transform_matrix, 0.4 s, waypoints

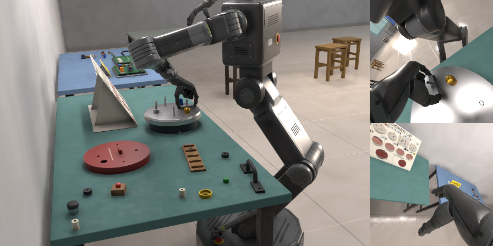R 394 -347 358, 0 0 -100, 94 34 0, 96, tips 15 -12 123, 21 106 124, 4 106 125, -13 107 122, -28 104 102. L 233 148 84, 0 0 -100, 72 69 0, 36, tips 16 -12 124, 15 -82 125, 7 -45 63, -10 -43 56, -22 -42 51. Base. Camera -567 1634 609, 45 -82 -34, -88 -46 -5
right matrix: -0.342 0.940 0.001 0.394 0.940 0.342 0.000 -0.347 0.000 0.001 -1.000 0.358; gripper: 0.096; thumb: 0.015 -0.012 0.123; index: 0.021 0.106 0.124; middle: 0.004 0.106 0.125; ring: -0.013 0.107 0.122; little: -0.028 0.104 0.102
left matrix: -0.691 0.723 0.002 0.233 0.723 0.691 -0.002 0.148 -0.003 0.000 -1.000 0.084; gripper: 0.036; thumb: 0.016 -0.012 0.124; index: 0.015 -0.082 0.125; middle: 0.007 -0.045 0.063; ring: -0.010 -0.043 0.056; little: -0.022 -0.042 0.051
base: 0.000 0.000 0.000

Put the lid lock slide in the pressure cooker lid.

right matrix: -0.342 0.940 0.003 0.393 0.940 0.342 0.000 -0.346 -0.001 0.002 -1.000 0.359
left matrix: -0.691 0.722 0.005 0.234 0.722 0.691 -0.002 0.148 -0.004 0.002 -1.000 0.083; gripper: 0.039; thumb: 0.015 -0.009 0.125; index: 0.015 -0.084 0.125; middle: 0.006 -0.044 0.063; little: -0.021 -0.041 0.051
